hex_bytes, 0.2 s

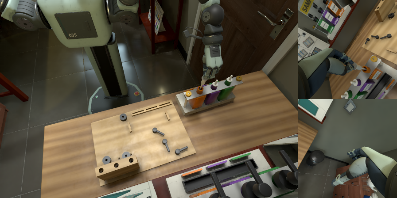R -629 297 292, 1 100 -1, -22 0 -98, 81, tips 13 -10 103, 18 89 104, 3 90 105, -11 90 102. L 203 504 429, 2 100 -1, -14 1 99, 1, tips 13 -33 104, 20 -45 105, 5 -47 105, -8 -35 51. Base. Camera 1536, -3 84 54, 100 3 0

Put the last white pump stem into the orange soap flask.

80080080080080080000080080080080080080080080080080080080080B80E93780F7E77FFFFF800800800800800800800800800800800800800800800
